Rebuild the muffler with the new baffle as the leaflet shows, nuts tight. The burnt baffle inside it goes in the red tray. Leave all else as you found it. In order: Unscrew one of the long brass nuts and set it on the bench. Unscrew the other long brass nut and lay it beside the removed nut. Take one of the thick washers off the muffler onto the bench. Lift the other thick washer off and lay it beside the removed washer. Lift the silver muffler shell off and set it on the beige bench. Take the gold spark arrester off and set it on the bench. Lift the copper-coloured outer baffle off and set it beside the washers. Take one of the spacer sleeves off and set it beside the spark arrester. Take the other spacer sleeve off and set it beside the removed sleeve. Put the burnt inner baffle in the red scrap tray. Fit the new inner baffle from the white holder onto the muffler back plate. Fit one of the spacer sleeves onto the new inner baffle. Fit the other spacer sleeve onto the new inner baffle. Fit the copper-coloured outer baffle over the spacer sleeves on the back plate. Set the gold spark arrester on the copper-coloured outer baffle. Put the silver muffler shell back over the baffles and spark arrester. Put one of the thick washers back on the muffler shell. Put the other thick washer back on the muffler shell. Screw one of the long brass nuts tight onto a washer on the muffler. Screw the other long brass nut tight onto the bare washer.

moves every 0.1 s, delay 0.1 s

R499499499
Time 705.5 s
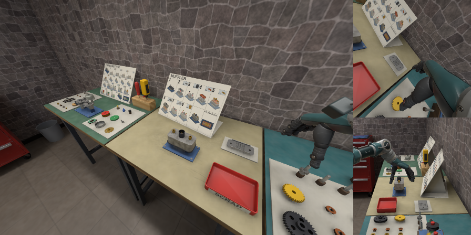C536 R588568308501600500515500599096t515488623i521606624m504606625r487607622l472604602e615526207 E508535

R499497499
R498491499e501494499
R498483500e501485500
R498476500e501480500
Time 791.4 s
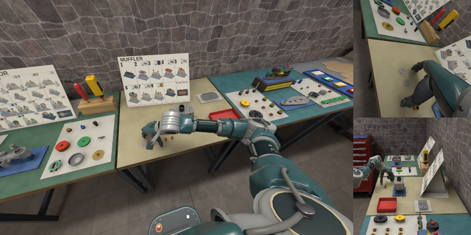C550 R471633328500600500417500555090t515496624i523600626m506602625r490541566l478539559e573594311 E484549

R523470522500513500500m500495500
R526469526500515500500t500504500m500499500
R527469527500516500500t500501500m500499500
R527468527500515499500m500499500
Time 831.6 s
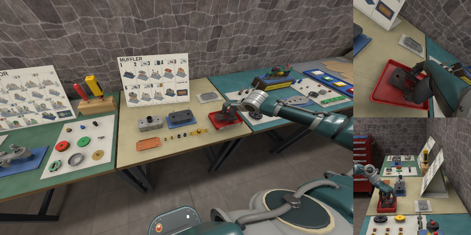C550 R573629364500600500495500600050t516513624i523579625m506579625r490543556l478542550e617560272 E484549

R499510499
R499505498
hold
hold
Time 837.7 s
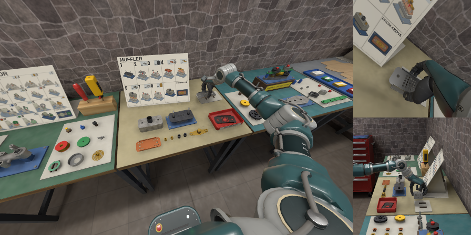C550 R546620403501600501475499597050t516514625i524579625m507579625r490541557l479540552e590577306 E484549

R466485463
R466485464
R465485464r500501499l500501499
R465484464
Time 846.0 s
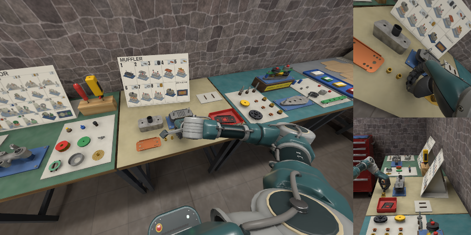C550 R504633334501600500475500597008t515535624i524558626m507559625r490540564l479539557e592589300 E484549

R496474510e498487509
R493469518r500500497
R491466527t501509497r500500497l500500498
R489465533
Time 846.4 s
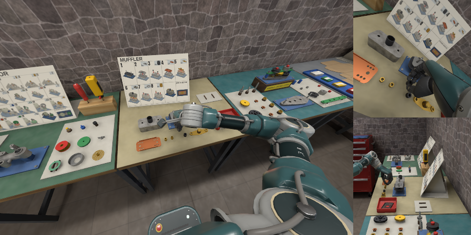C550 R502622341500600500475500597008t515535624i524558625m506558625r490540560l480539555e590584304 E484549

R489465535r500501497l500500498
R490468533
R491475529
R493487521r499501499l500501499
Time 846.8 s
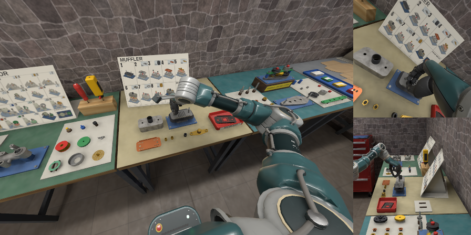C550 R498608356500600500475500597008t515535624i524558625m506558625r491541557l479539552e583580311 E484549

R495500512
R498506505
Rr500501499l500501499
hold
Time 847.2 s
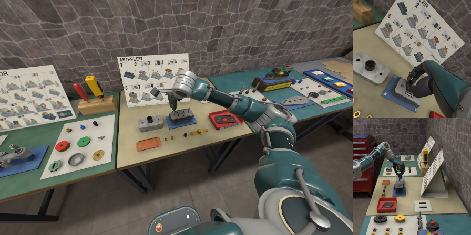C550 R497608361500600500475500597008t515535624i524558625m506558625r490542557l479540552e580580313 E484549

R499500498
hold
hold
hold
R498504498
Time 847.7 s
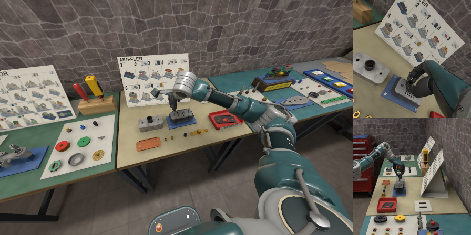C550 R497608361500600500475500597008t515535624i524558625m506558625r490542556l478541551e580580313 E484549

R498508498500499500500
R498510498
R500511499
R500515499e503503497
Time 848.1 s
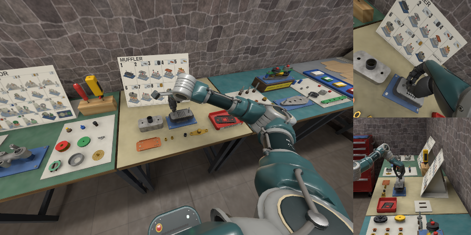C550 R496611360500600500474500597008t515535624i524558625m506558625r490542556l478541551e580582312 E484549

R499519499
R499518498
R499514498
hold
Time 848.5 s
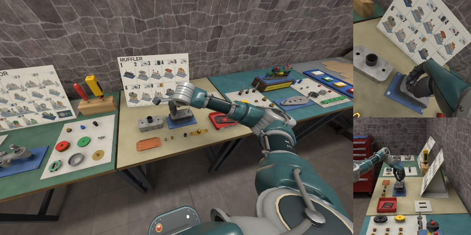C550 R496619360500600500474500597008t515535624i524558625m506558625r490542556l478541551e580584311 E484549

R499501499
R499501499
hold
Rt500506498i499496499m501498499r500501500l500501500
Rt500502500i500499500m500499500l500501500
R499498499t500499500i500501500m500501500r500499500l500499500
R499493499t500499500i500502500m499501500r500499500l500499500
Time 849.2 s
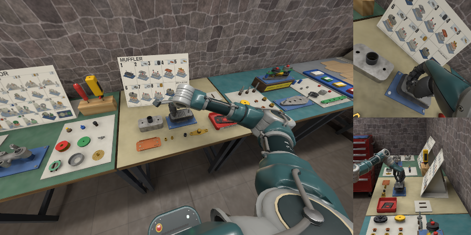C550 R496620361500600500474500597009t515534624i524558626m506558625r490543556l478542551e580584311 E484549

R499485498t500498500i500502500m500502500
R500473498t500498500i500503500m500503500
R501466497t500495500i500506500m500506500r500500501l501500501
R507473488m500505500r500499504l501498503
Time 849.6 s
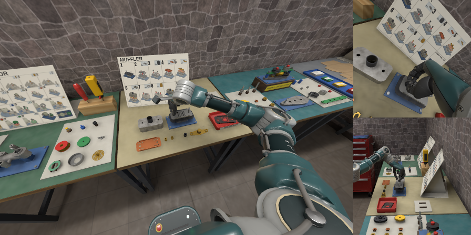C550 R496612360500600500474500597014t515532624i524561625m506561625r490542556l478541551e580580312 E484549

R514486477l501499505
R519506468m501501500r500499507l500499503e526497483
R522522464m501501500l500500502e529501477
R522530464r500500504l500500503e531503473
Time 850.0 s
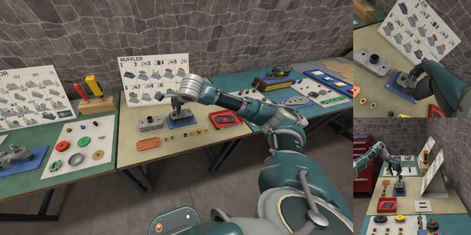C550 R502608352500600500474500597022t515528624i524566626m506565625r490540561l478539555e587579309 E484549

R520532466r500500502
R515531473r500500502l500501503
R510530481l501500502
R504524490
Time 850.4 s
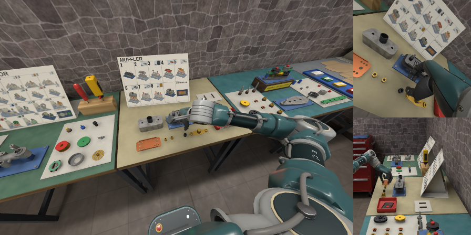C550 R511623338500600500474500597023t515528624i524566626m506566625r490540566l478540558e599581297 E484549

R501516497
R500508499
hold
hold
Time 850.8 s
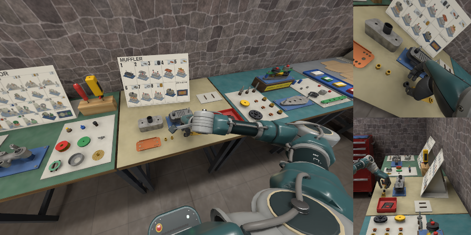C550 R512629336500600500474500597023t515528624i524566626m506566625r490540566l479539559e599582295 E484549

R499499499
hold
hold
R500506500m500499500
R501511500500501500500
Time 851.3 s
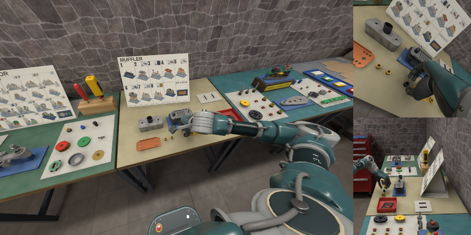C550 R512629337500600500474500597023t515528624i524566626m506566625r490540566l479539559e599582295 E484549

R500512499
R499509499
R499505499
hold
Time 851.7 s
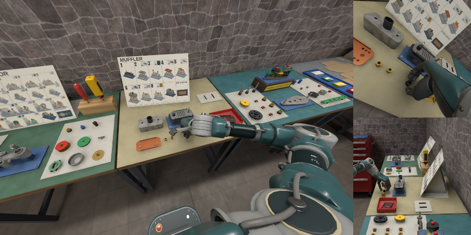C550 R512634337500600500475500597022t515528624i524566626m506565625r490540566l479539559e599584295 E484549

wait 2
Rt500505500i499494500m500496500
hold
Rt500505500i500494500m500495500
Rt500505500i500494500m500495500
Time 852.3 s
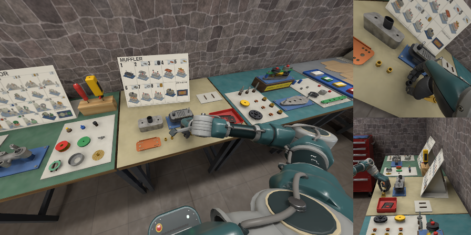C550 R512634337500600500475500597014t515532624i524561626m506562625r490540566l479539559e599584295 E484549

Rt500505500i500494500m500495500
Rt500500499i500499499m500495500
Rt501504499i499497499m500499500
Rt501509497i499495498m500498498r500500498l500500499
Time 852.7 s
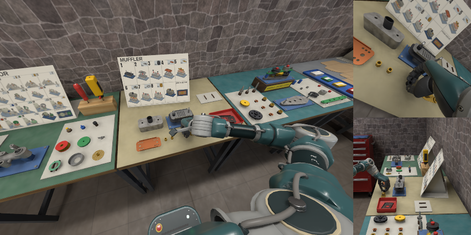C550 R512634337500600500475500597010t515532625i524558626m507557626r490540566l479539559e599584295 E484549

Rt501509498i499496499m500499499r500500497l500500497
hold
R500496499t501507498m499498499r500500497
R500490500r500500497l500500498
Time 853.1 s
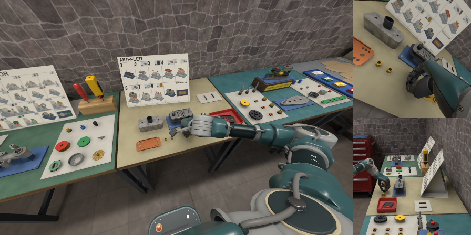C550 R512634337500600500475500597009t515534624i524558626m507558625r490540564l479539557e599584295 E484549

R500481504l500501498
R502473512
R504469522i499495498r500501498l500501498
R506467532
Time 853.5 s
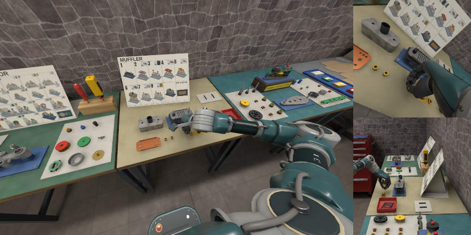C550 R513625341500600500475500597008t515535624i524558626m506558625r490540561l479540555e599580296 E484549

R506466537l500501498e498484509
R506465539r499501498
R506468537501500500500t501507498m500497499
R506476532t501508498i499495499
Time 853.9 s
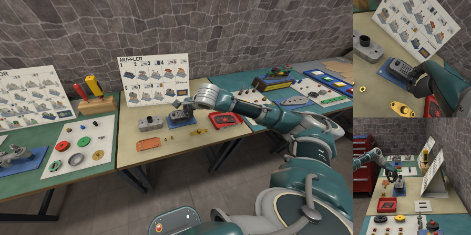C550 R516612355500600499475500597008t515535624i524558626m506558625r490541559l478541553e598575300 E484549

R504487524i499494499r500501499l500500499
R502500514i499494498r500501498
R500506505
R500505500r500501499
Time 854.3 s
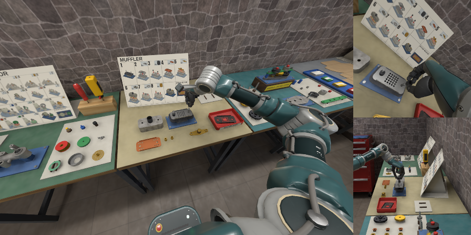C550 R518607366500600500475500597008t514535624i524557626m506558625r490542557l478541552e595575302 E484549

hold
hold
hold
hold
R498503499
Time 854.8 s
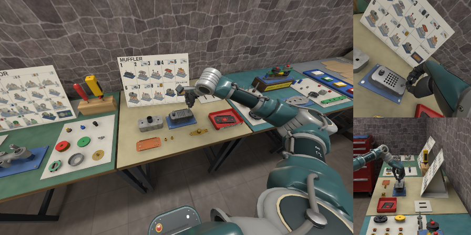C550 R518608366500600500475500597008t514535624i524557625m506558625r490543556l478541552e595575302 E484549

R497508499
R498510499
R499511498
R500515498
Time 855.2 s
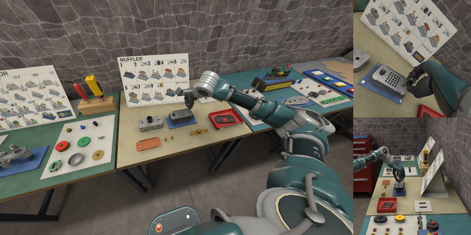C550 R517612366500600500475500597008t514535624i524557625m506558625r490543556l478541552e595576302 E484549

R500519499
R499518499
R499513499
R499506498
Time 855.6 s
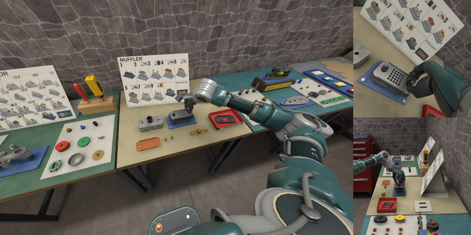C550 R518619366500600500475500597008t514535624i524557625m506558625r490543556l478541552e595578301 E484549

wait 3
Rt501504499i499497499m500498499
R499499499t500501500i500500501m500499500
R499496499t500499500i500501500m500501500
R500492499t500498500i500502500m500502500
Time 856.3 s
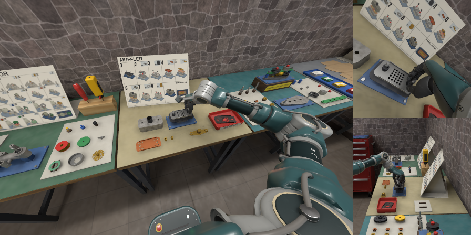C550 R517620366500600500475500597009t514534624i524558626m506558625r490543556l478541552e595579301 E484549

R500488499t500498500i500502499m500503500
R499487499t500497500i500503500m500503500
R499491498t501495500i500506500m500506500r500499502l500500502
Rt501496500r500497504l501497503
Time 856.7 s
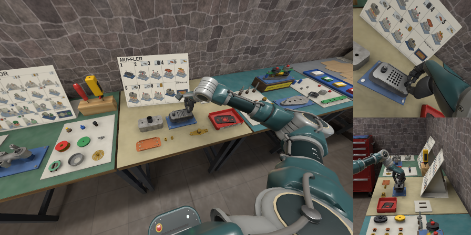C550 R517615366500600500475500597015t514531625i524561626m506561625r490543556l478541552e595578302 E484549

Ri499504500r500498506l501498505
Rr500499503l500499502
R499498499t500499500i500502500m501502500r500500502l500500502
R499492499t500493500i500507500m501507500r500500502l501499502
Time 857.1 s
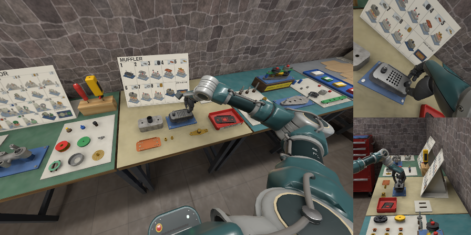C550 R518615366500600500475500597023t515528625i524566626m506566625r490541562l478539556e595577302 E484549

R499483499t500488500i500512500m500512500l501499503
R496472497t500483500i500516500m500516500r500500502
R491467493t500482500i500517500m500518500r500500502e495488508
R478480482r500500502l500501501
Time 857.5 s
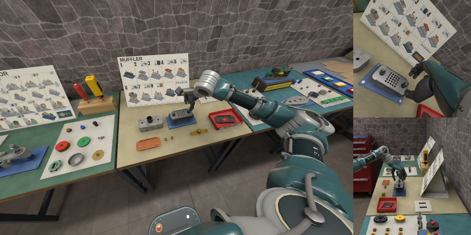C550 R517608366500600500475500597045t515517625i524577626m506577625r490540564l479538558e594576303 E484549

R466497472
R460508467m500502500
R459511467
R460513467
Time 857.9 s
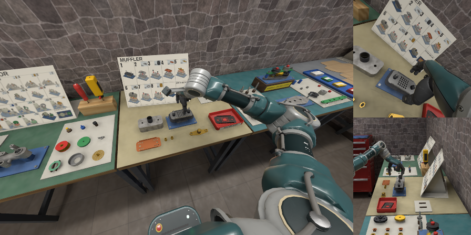C550 R503606355500600500475500597070t515504625i524589626m507590625r490540566l479539559e585578310 E484549

R460513467500499500500e470512515
R460513466
R460512467
R460512467
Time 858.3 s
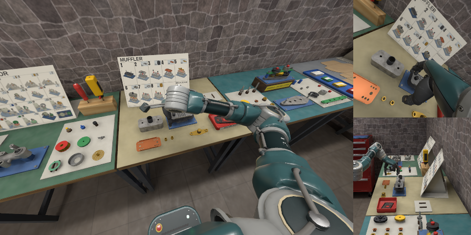C550 R485611341500600501474499597070t515504625i524589626m507590625r490541566l479539559e570584317 E484549

R460513467
R462517469e459515506
R466521472e464514503
R478527482e480514498
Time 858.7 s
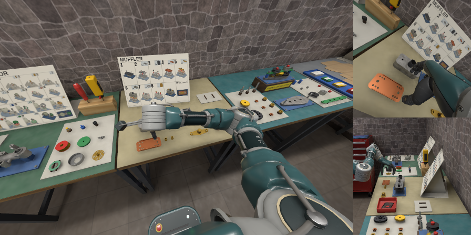C550 R469618328500600501474499597070t515504625i524589626m507590625r490541566l479539559e552591319 E484549

R490531491
R498525497
R499517499
R499508499
